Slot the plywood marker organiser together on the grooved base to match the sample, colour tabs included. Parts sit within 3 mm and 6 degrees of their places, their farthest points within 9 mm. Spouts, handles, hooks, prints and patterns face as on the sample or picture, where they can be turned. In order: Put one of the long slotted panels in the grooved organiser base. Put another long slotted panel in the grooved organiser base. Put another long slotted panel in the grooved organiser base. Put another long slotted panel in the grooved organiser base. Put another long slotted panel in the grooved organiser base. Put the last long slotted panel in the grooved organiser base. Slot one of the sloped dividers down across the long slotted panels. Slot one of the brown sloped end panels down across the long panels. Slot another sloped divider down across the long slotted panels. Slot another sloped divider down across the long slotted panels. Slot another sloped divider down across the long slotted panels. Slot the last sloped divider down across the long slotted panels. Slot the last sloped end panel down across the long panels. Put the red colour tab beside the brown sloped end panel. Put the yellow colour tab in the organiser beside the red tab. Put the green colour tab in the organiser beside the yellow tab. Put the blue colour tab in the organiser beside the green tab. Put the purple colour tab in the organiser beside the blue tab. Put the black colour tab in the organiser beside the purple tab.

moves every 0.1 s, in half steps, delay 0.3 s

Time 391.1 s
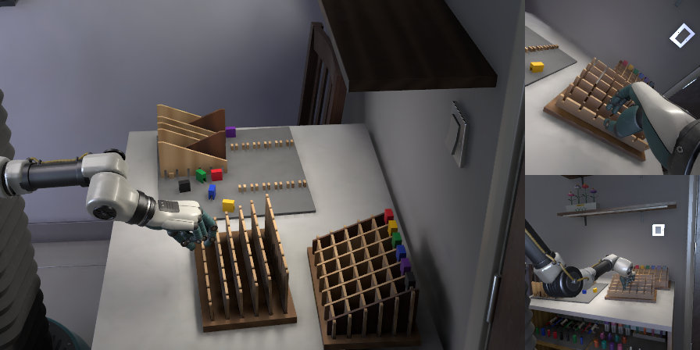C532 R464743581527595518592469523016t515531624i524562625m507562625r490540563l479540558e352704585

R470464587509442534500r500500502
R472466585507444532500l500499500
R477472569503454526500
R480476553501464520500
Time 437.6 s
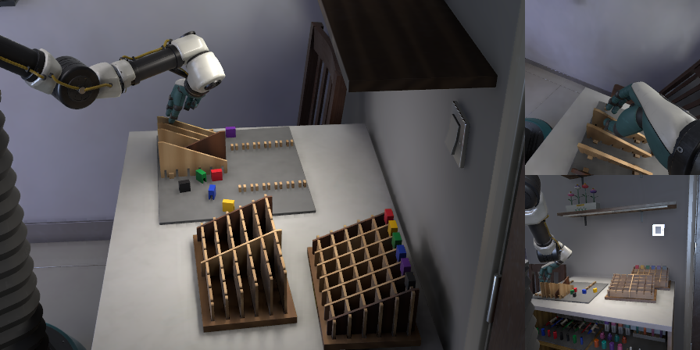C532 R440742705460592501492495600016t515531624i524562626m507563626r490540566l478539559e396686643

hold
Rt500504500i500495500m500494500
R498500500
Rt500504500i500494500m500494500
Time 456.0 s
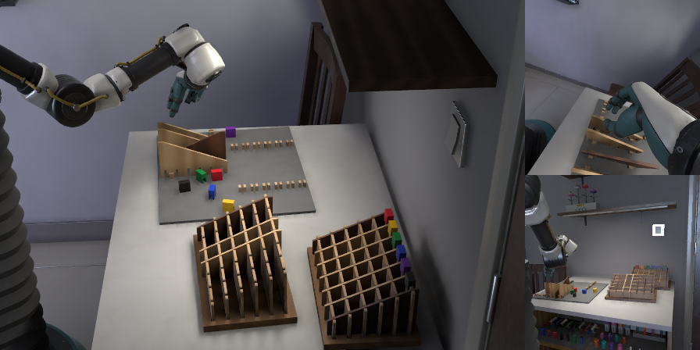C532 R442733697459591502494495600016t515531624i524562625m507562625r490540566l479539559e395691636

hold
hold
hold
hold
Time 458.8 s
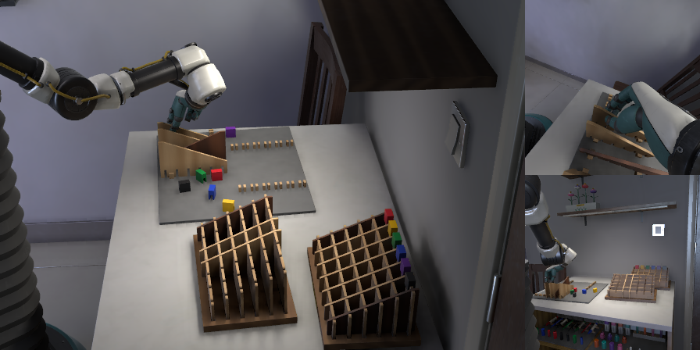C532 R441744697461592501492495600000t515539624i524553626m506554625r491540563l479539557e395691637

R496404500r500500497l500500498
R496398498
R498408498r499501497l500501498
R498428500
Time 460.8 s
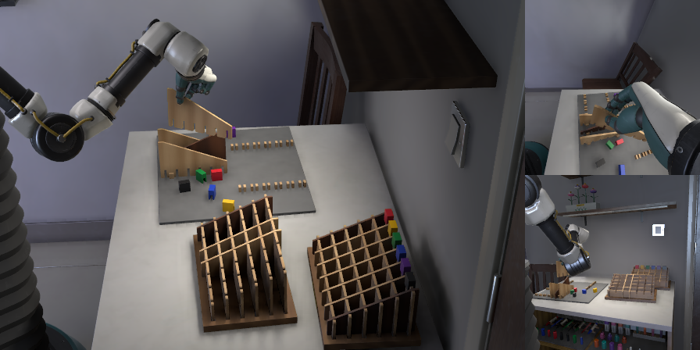C532 R453712669470592524553495584000t515539624i524553625m506554625r490543556l478541551e393698596

R538494402498568500500
R540494402500570498500
R540494404500570498500
R538496406498568500500
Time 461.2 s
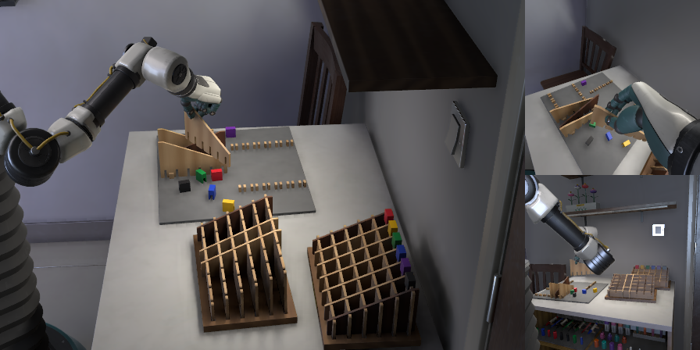C532 R462712649485593535587495549000t515539624i524553625m506554625r490543556l478541551e389690569

R538496406498568500500
R540496406500570500500
R542496404500570500500
R542496404498570502500
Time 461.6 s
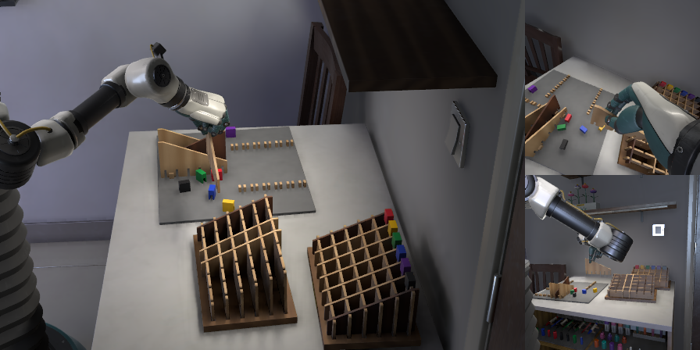C532 R471711628504593537600495502000t515539624i524553625m506554625r490543556l478541551e387677552

R542496404498570502500
R542496406498570500500
R542498404498572500500
R542498406500572502500
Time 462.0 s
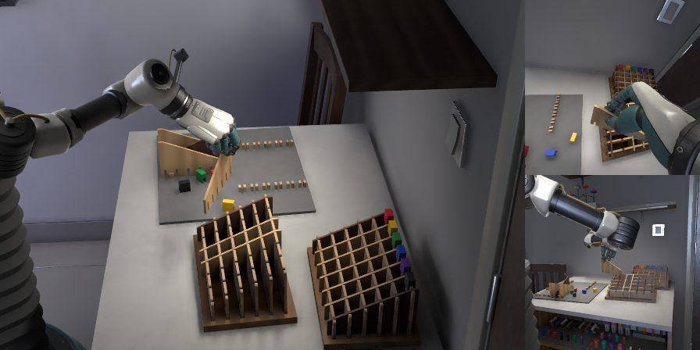C532 R481711608521593531589495454000t515539624i524553625m506554625r490543556l478541551e388670549

R540498408500570502500
R540498408498570502500
R540500410498570502500
R540504412500568502500
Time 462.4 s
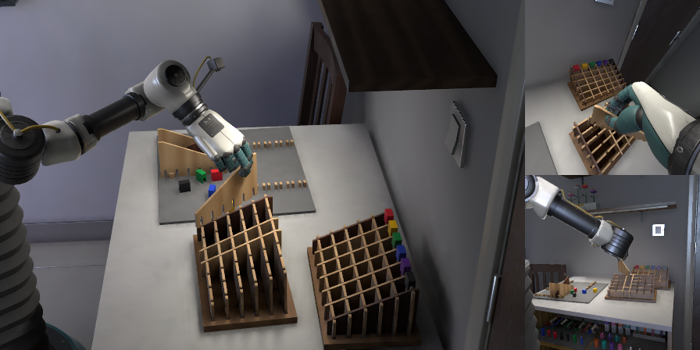C532 R491710587533593516555495417000t515539624i524553625m506554625r490543556l478541551e391680559

R529514435500554502500
R515528465500532502500
R504528490
R498514500500504500500
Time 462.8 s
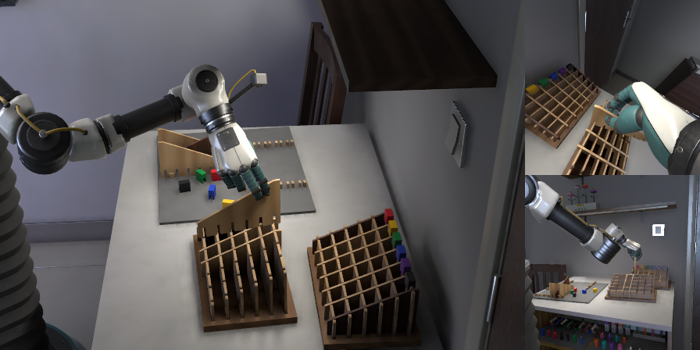C532 R499711568536593500513495401000t515539624i524553625m506554625r490543556l478541551e400684575

hold
hold
R496496502
hold
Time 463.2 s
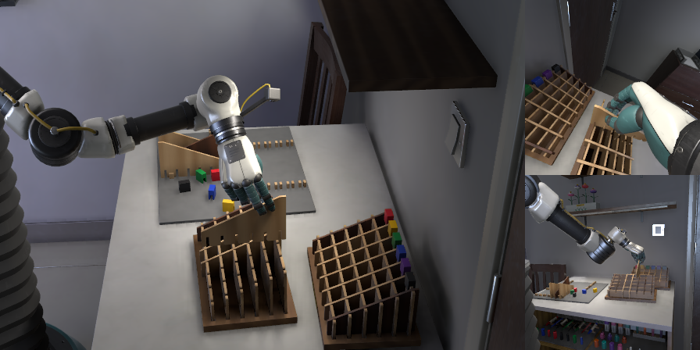C532 R500715566536593498507495400000t515539624i524553625m506554625r490543556l478541551e401685579

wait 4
R496498500
R494500500500498500500
R494502498
R496504498
R498508500
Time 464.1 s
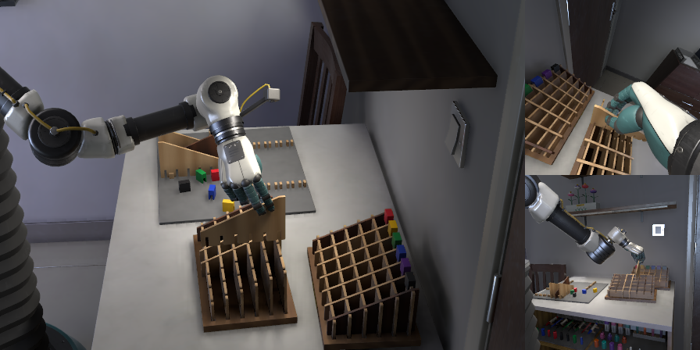C532 R500716566536593498507495400000t515539624i524553625m506554625r490543556l478541551e401685579

R498508502
R498508502
R496508502
R496510502
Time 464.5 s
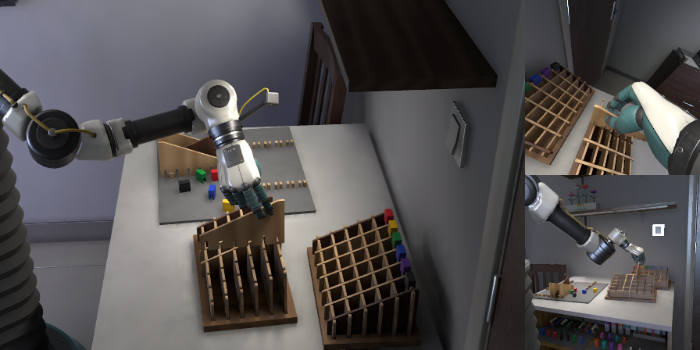C532 R499718566536593498508495400000t515539624i524553625m506554625r490543556l478541551e400686579

R498510500
R498510500
R498512502
R498512502
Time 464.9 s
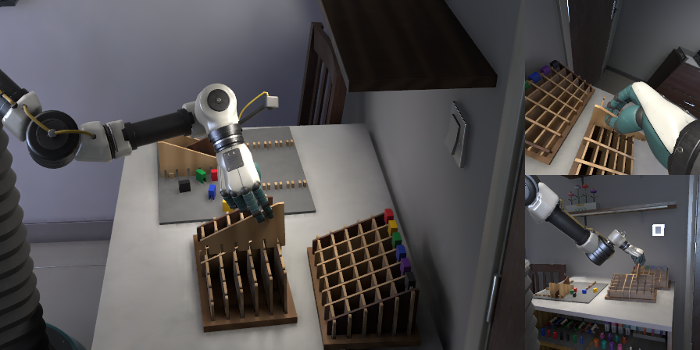C532 R499720566536593498507495400000t515539624i524553625m506554625r490543556l478541551e400686579

R498512502
R498510500
R496510500
R496508502
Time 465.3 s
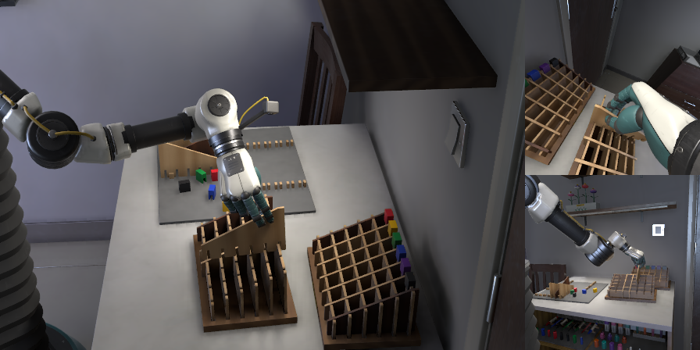C532 R499723566536593498508495400000t515539624i524553625m506554625r490543556l478541551e400687580

R498504502
hold
hold
Ri498492497
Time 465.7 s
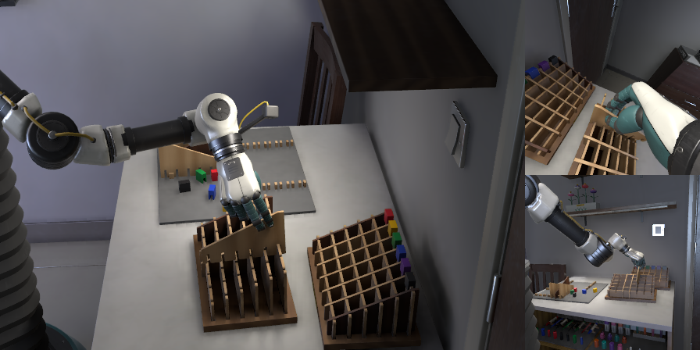C532 R499725566536593498508495400000t515539624i524553625m506554625r490543556l478541551e399688581

R496500500
R496504500
R498508500
R498510502
R498510502
R498510500
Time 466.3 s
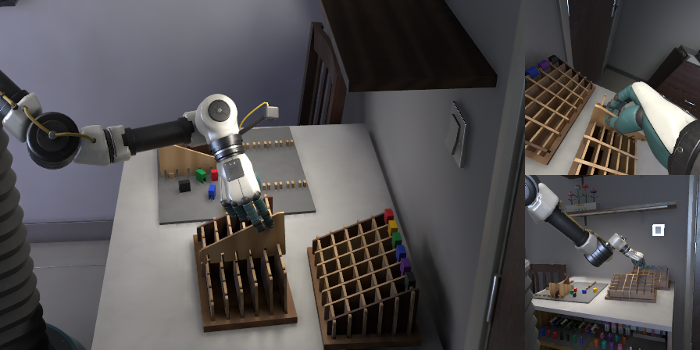C532 R499725566536593498508495400000t515539624i524553625m506554625r490543556l478541551e399688581

R498510500
R496510500
R496510502
R498510500
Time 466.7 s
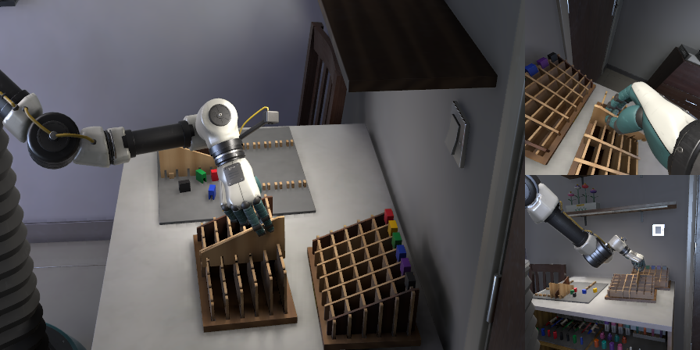C532 R499728566536593498508495400000t515539624i524553625m506554625r490543556l478541551e399688582

R498512500
R496512500
R496510500
R496510500
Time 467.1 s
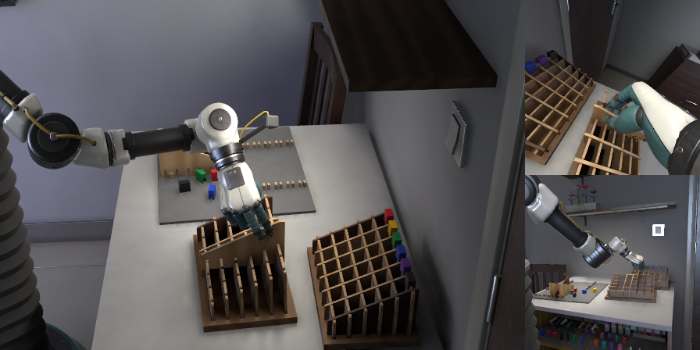C532 R499730566536593498508495400000t515539624i524553626m506554625r490543556l478541551e399689583

R498510502
R496510500
hold
R498494500500500500500
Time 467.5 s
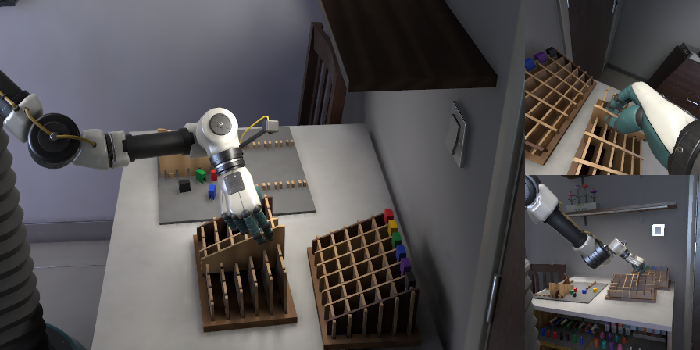C532 R500733566536593498508495400000t515539624i524553626m506554625r490543556l478541551e399689584

hold
hold
R496492500
hold
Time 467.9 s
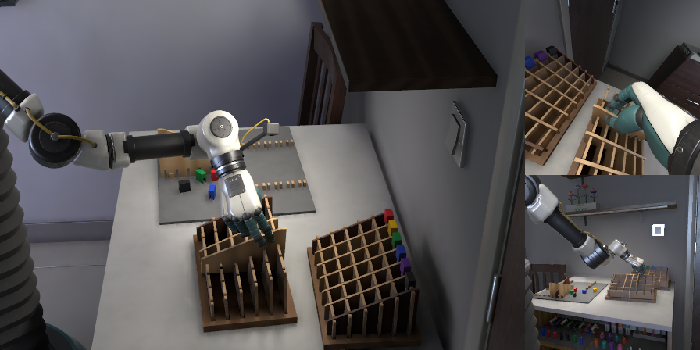C532 R500733566536593498508495400000t515539624i524553626m506554625r490543556l478541551e399689584

hold
R498494500500500498500
R496490500500498494500
R492486500502498490500
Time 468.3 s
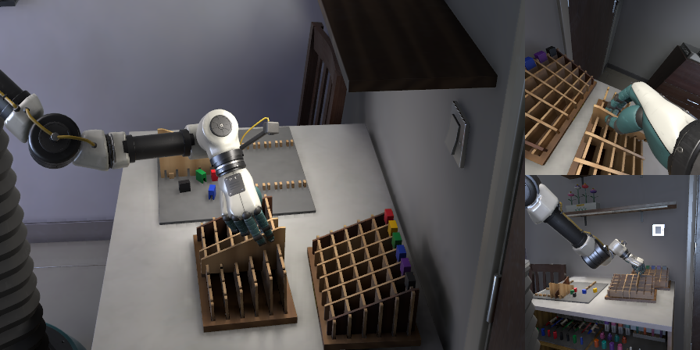C532 R500733566536593498508495400000t515539624i524553626m506554625r490543556l478541551e399690584

R494488500502498492500
R496496502
R498502502500498498500
R498504502
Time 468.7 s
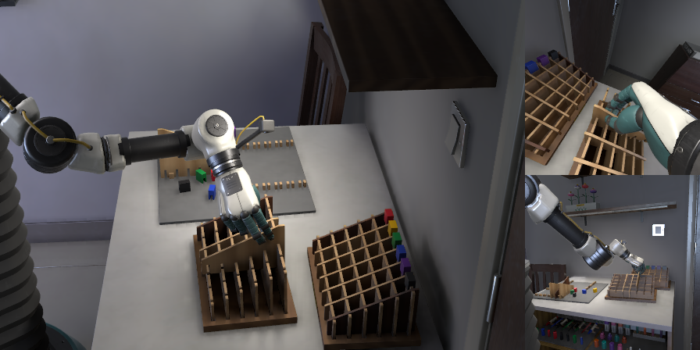C532 R499732566540592499509495400000t515539624i524553626m506554625r490543556l478541551e397690580

R498506500
R498506502
R496508502500502502500
R496506502
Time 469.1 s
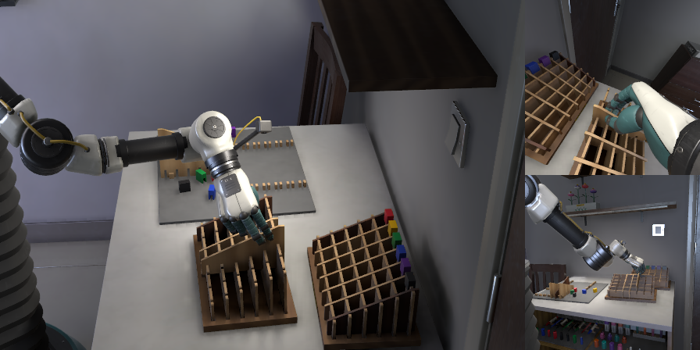C532 R499733566541591500510495401000t515539624i524553626m506554625r490543556l478541551e396691580

R496504502500502500500
hold
hold
hold
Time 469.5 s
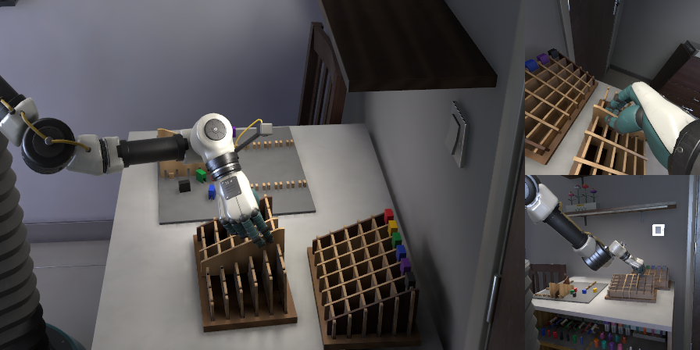C532 R499734566541591499509495400000t515539624i524553626m506554625r490543556l478541551e396691581

Rt500509497i499495498m499495498
R498496500t500501500i500499500m500499500
R498494500t500498500i500502500m500502500
Rt500496500i500504500m500504500
R498492502t500494500i500508500m500507500r500499502l500499501
R496490502500500500500t500494500i500508500m500506500r500498504
R486476501500500502500t500497500i500505500r500499503l500498505
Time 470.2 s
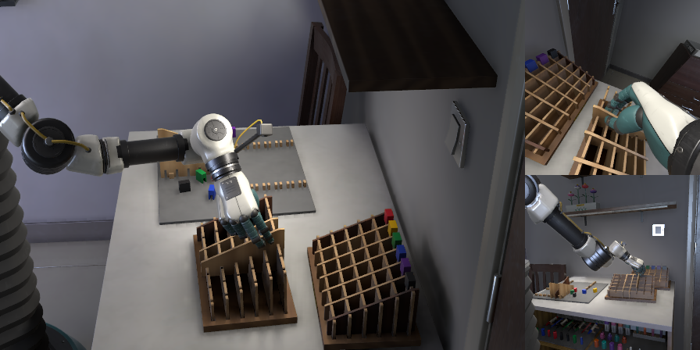C532 R499734566541591499508495400005t515536624i524555626m506556625r490543556l478541551e396691581

R476466501502498506500r500499506l500499504
R470472505503496514500
R468488507505494520500r500499505l501500502
R470498507505494524500r500500502
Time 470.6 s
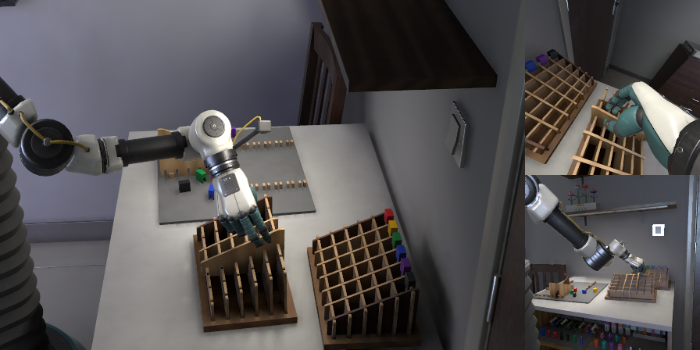C532 R497731566539592500509496400016t515531624i524562626m506562625r490541560l478539555e395690577

R474500507505494524500r500500502l500500502
R478506507505494520500l500500502
R480510505505496516500
R488506503502498510500
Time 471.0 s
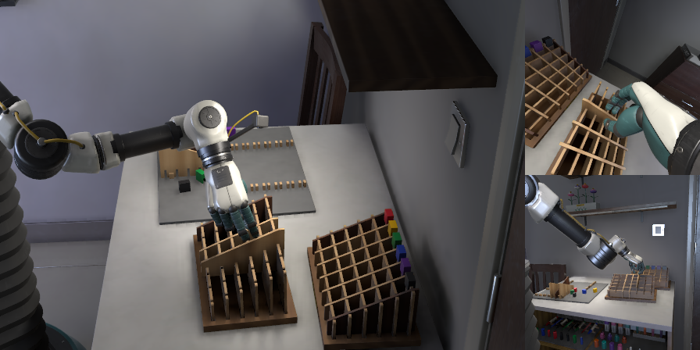C532 R490730568524597504513501401016t515531624i524562626m506562625r490541565l479539557e395688574

Rl501500501
hold
R496498500l500500501
hold
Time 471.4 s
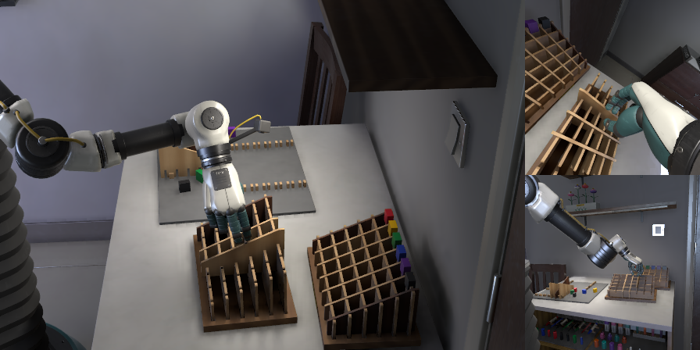C532 R488732568516598507515505401016t515531624i524562626m506562625r490541566l479539559e396688575

hold
R498500500
R498504500
R498508502
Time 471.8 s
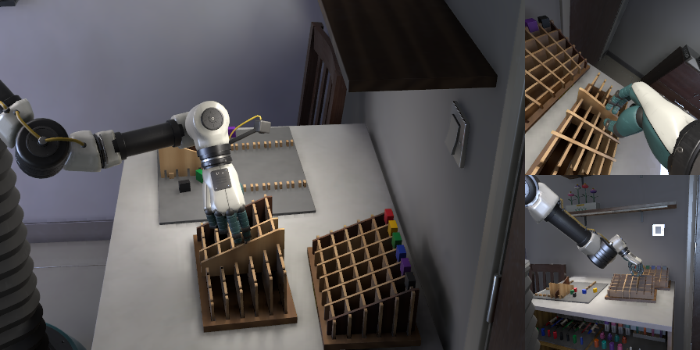C532 R488732568516598507515505401016t515531624i524562626m506562625r490541566l478539560e396688574

R498510502
R498512502
R498512502
R498512502
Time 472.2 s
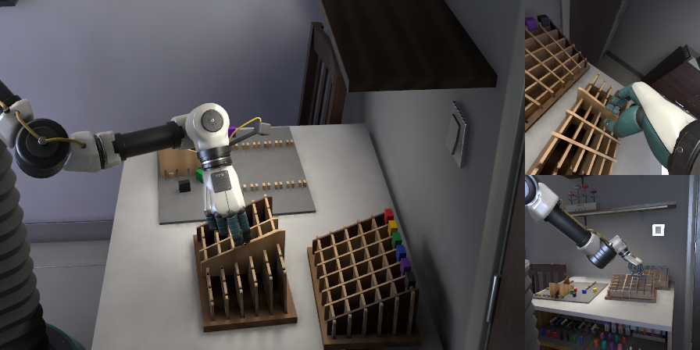C532 R488734568516598507515504401016t515531624i524562625m506562625r490541566l478539560e396689575

R498512502i500501500
R498512502
R498510502
R498512502
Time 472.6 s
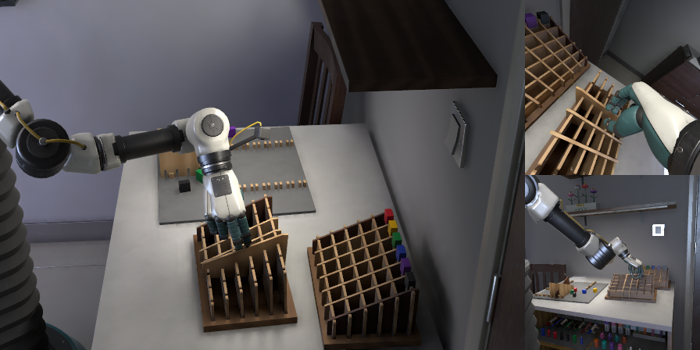C532 R488736568516598507515504401015t515531624i524561625m506562625r490541566l478539560e395689576

R498512502i500502501
R498512502
R496516502i500503501
R496520504i500504501
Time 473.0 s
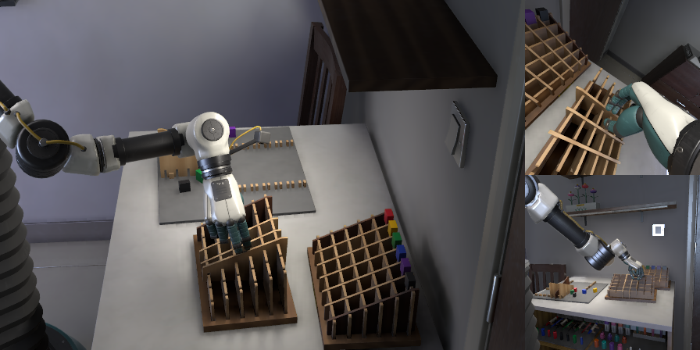C532 R488738568517598506515504401015t515531624i523560625m506562625r490541566l478539560e395690577

R498498502
Ri501505502
R502488502500500500500
Ri500499500
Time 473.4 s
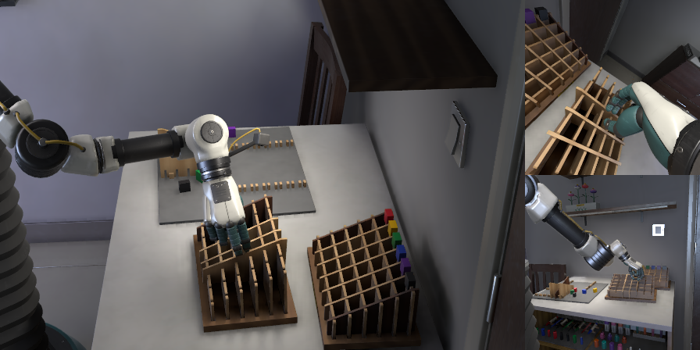C532 R488739568517598507515504401016t515531624i523562625m506562625r490541566l478539560e395690577

hold
Ri500498499
R494498502
R492498504502500502500
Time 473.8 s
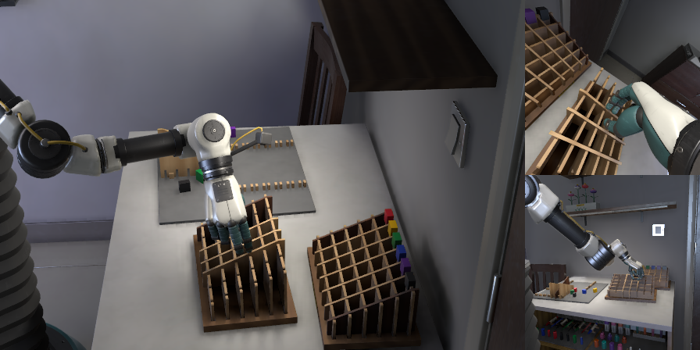C532 R488738568517598507515504401016t515531624i524563626m506562625r490541566l478539560e395690577

R492498504502498502500
hold
hold
hold
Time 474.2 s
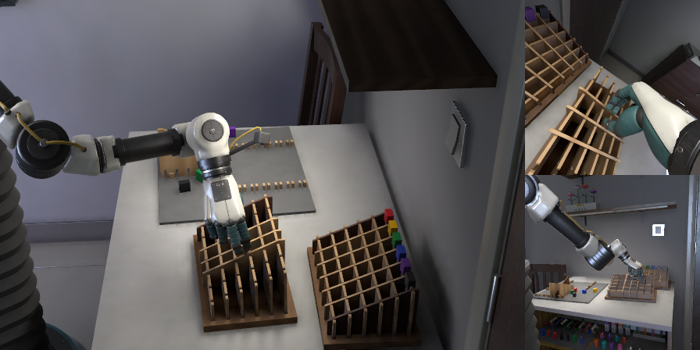C532 R487739569516598508515505401016t515531624i524562625m506562625r490541566l478539560e395690576

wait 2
R498500502
R498506500
R498510500
R498508502
R498510502
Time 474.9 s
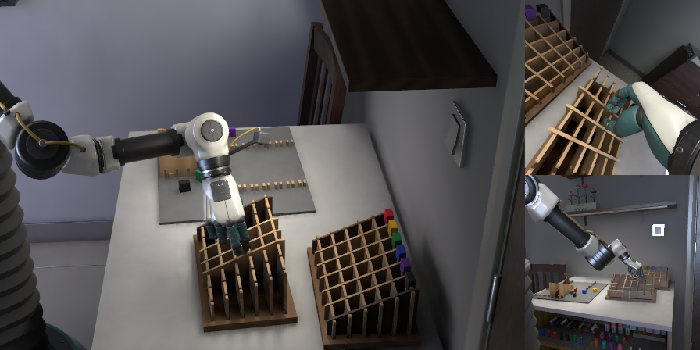C532 R487739569516598508516505401016t515531624i524562625m506562625r490541566l478539560e395690577

R498510500
R496510500i500502501
R496514502
R496520502i500504502
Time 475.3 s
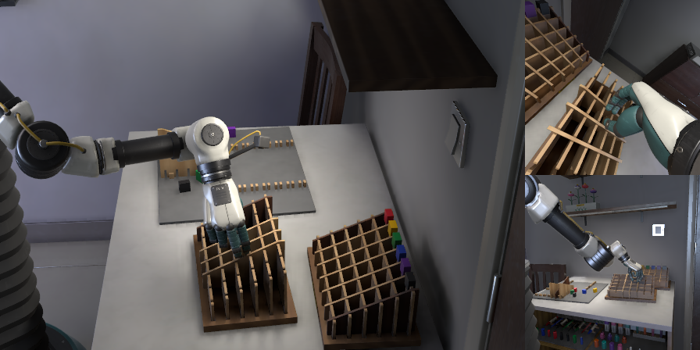C532 R487741569516598508516505401015t515531624i524560624m506562625r490541566l478539560e395691578

R496524502
R498498502500500502500i501506502
Ri501508503
R500500502
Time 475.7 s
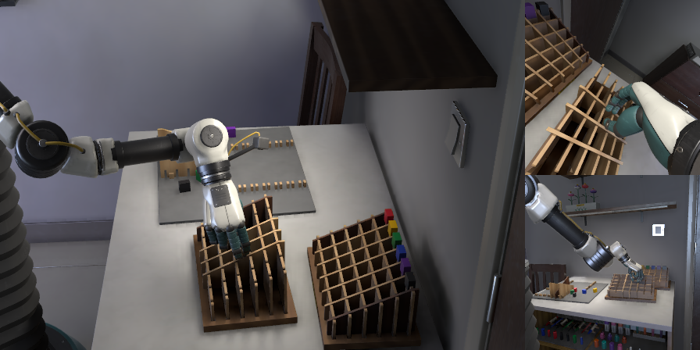C532 R488741568517598507516504401014t515531624i523558624m506562625r490541566l478539560e395691578

Ri501506502
Ri501507501
hold
R498498502502500502500i501506501
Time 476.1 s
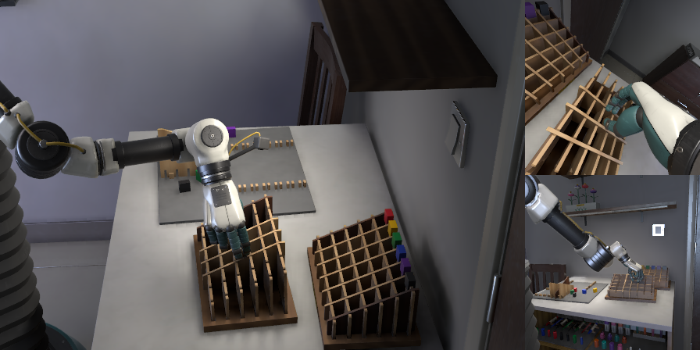C532 R488741568516598507516504401015t515531624i523560625m506562625r490541566l478539560e395691578

R498492500
R500488498502502502500
hold
Ri501502500
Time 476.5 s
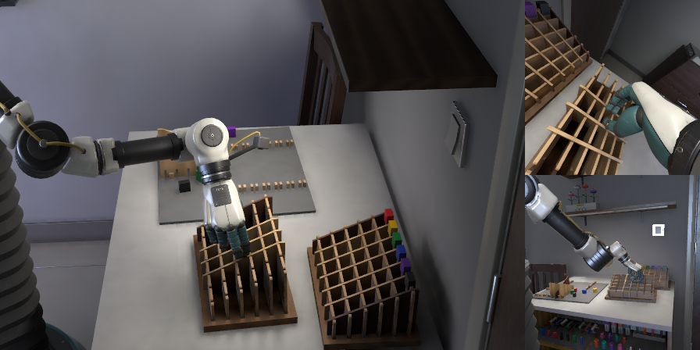C532 R487741569516598508516505401016t515531624i524563625m506562625r490541566l478539560e395691578

Ri500497499
R496494502i499496499
hold
hold
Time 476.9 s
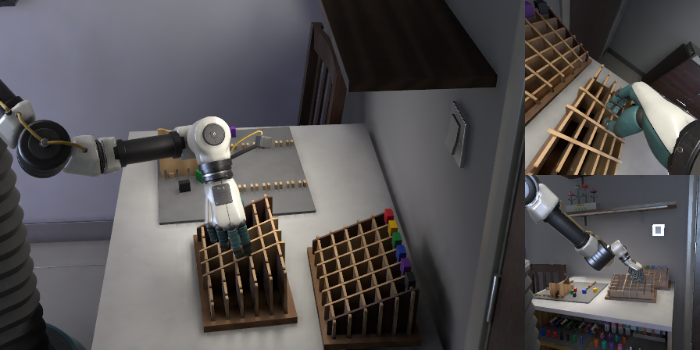C532 R488740568515598508515506401018t515531624i525566626m506562625r490541566l478539560e395690578

R498498500i500499500
R498502500
R498506502
R498506502
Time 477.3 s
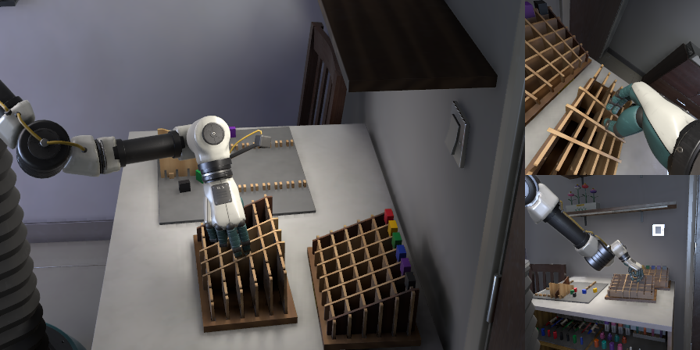C532 R488740568515598508515506401016t515531624i523563625m506562625r490541566l478539560e395690577

R496508502
R496512502
R496516504
R498520504
